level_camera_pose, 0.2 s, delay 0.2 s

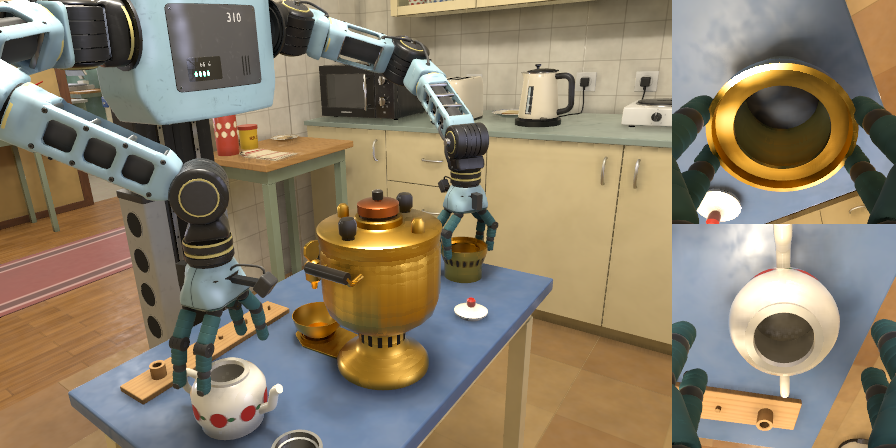R -169 370 580, -1 100 0, -43 0 -90, 112, tips 18 -64 131, 19 64 131, -19 64 131, -19 -64 131. L 245 408 998, 0 100 0, 94 0 35, 83, tips 19 49 131, 19 -51 131, -19 -51 131, -19 48 132. Base. Camera 476, -2 33 95, 100 6 0
R458592395499600500457500410112t500500500i500500500m500500500r500500500 L561602500500600500594500535083t500500500i500500500m500500500r500500500 B500500500

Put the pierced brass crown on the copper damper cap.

Rt500500499 L559591497500600500594500535068t499482500i500529499m500529499r500474499
